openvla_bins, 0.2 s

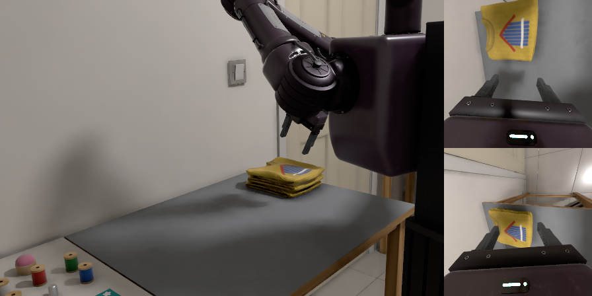R 367 -61 1420, -30 82 49, 68 55 -49, 83. L 217 -19 1281, -25 81 53, 61 56 -57, 83. Base. Camera 494, -5 -97 -24

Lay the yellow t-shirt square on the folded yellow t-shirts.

129 117 130 122 131 123 203 122 119 124 122 128 123 203 128 128 128
